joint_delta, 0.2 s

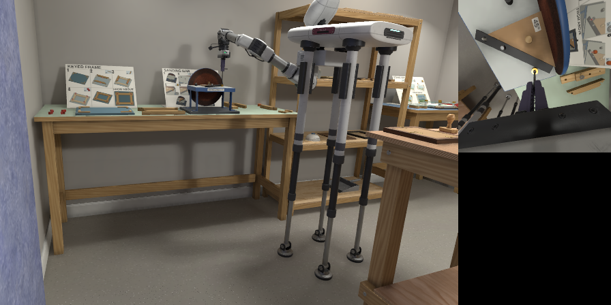R joints -71 119 84 74 63 102 -77, 727 266 1097, 0 0 -100, 93 -36 0, 4. Torso joints 568. Base. Camera -1113 1621 1111, 76 -60 -25, -61 -79 5

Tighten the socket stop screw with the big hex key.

R501500500499500500502496
